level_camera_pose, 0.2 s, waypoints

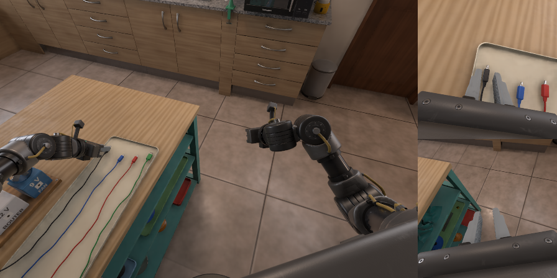R 169 570 509, -12 71 69, 98 0 18, 22. L -435 675 520, 20 78 60, 95 0 -32, 22. Camera 712, 0 77 64, 100 0 0
R542643377488571569598500518022 L391669380520578560595500468022

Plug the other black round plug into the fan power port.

R542642377 L392672381520577560595500469022
